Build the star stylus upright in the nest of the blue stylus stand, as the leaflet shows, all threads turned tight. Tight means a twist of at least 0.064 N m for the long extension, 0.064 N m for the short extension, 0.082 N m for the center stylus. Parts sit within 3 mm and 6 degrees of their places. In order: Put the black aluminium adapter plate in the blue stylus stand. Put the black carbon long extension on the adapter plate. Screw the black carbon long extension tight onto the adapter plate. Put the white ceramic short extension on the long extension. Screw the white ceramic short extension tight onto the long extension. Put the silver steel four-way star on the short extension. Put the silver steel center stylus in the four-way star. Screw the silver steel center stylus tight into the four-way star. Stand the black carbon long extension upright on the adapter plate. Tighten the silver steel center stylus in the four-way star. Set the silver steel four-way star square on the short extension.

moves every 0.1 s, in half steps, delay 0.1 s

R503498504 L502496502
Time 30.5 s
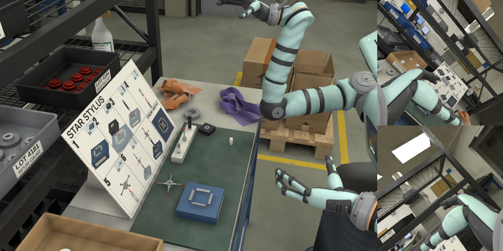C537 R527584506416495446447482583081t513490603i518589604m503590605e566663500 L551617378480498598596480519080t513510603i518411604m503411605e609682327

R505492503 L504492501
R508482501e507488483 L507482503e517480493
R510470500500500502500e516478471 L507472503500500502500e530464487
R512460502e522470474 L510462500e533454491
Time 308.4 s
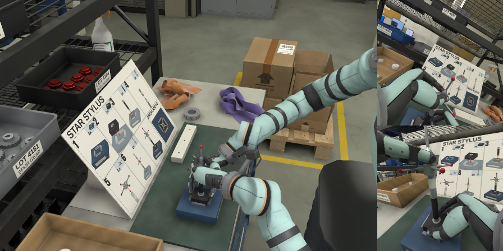C537 R504681422479567429404500528025t513513604i513564605m505538552e594649492 L504651421490528596599500510000t513469604i514452605m506463555e567668323

L496498498500518500500
L498498497500520500500m500499498
L499496498500522500500
L500496500500522500500
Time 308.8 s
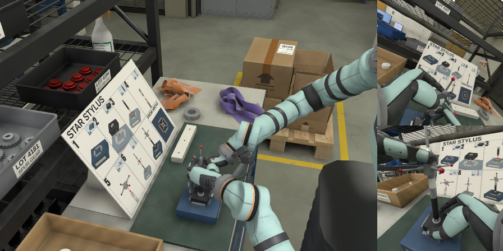C537 R504681422479567429404500528025t513513604i513564605m505538552e594650492 L503651421505528596600500495000t513470604i514453605m506462553e557663316

L499496498500522500500e441458462
L499496498500520500500i505524485
L497498499500520500500t506476487
L497498499500520500500
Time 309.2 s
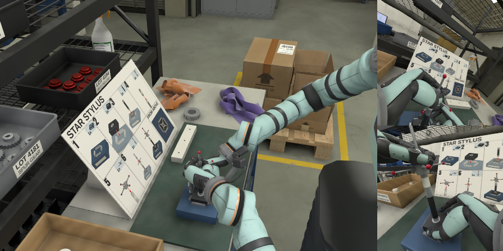C537 R504681422479567429404500528025t514513604i514564605m505538552e594649492 L503651421519527594598500480000t509463602i515460603m506462553e546655309

L499498498500512500500i505523485
Lt508476487
hold
hold
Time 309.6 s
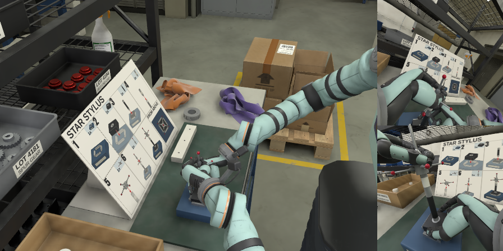C537 R504681422479567429404500528025t514514604i514564605m505538552e594649492 L503651421524527593597500475000t508463601i515462602m506462553e542651306

Lt504487495i502512494
Lt501500500i500499500
Lt500501500
Lt500501500i500499500
Lt500501499i500499499
Lt500505500i499495500m500501502
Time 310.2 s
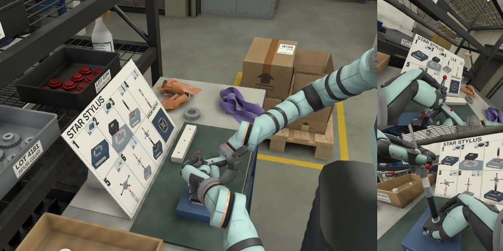C537 R504681422479567429404500528025t514513604i514564605m505538552e594649492 L503651421524527593597500475000t509466602i515458604m506462553e542651306

Lt502511501i499489501m500500505
Lt503514503i498489502m500502505
Lt503514503i499491502m499500505
Lt502507502i499495501
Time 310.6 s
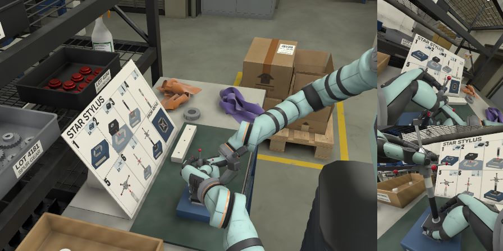C537 R504681422479567429404500528025t513513604i513564605m505538552e594650492 L503651421524527593597500475007t512476604i514448605m506464557e542651306

Lt501500500m500499503
Lt500497500m500500502
Li500499500m500500502
Lm500500502
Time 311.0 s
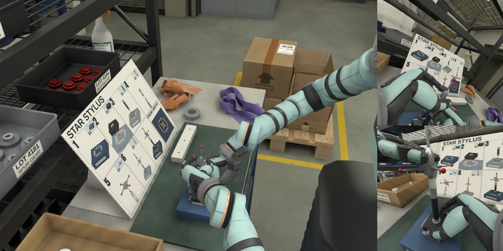C537 R504681422479567429404500528025t513513604i513564605m505538552e594650492 L503651421524527593597500475011t513478605i513444605m505463561e542651306

hold
L504496500500498500500t500499500i500501500
L504496500500492500500
L506496499500482500500
L508498498500472500500
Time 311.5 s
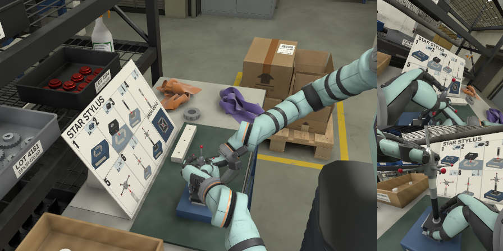C537 R504681422479567429404500528025t513513604i513564605m505538552e594649492 L503651421520527594598500479010t513477605i513445605m505463562e547656309

L508498498500466500500
L508498498500464500500e584554558
L508498498498468501500
L506496499501476502500
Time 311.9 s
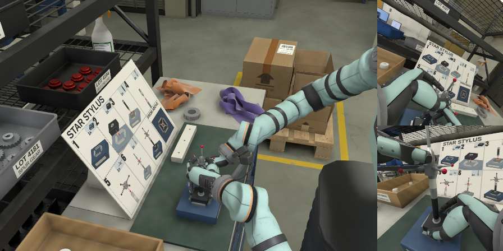C537 R504681422479567429404500528025t513513604i513564605m505538552e594649492 L504651420497528596600499503010t513477605i513445605m505463562e564667320

L503496498501486502500
L502498499500494500500
L502498499
hold
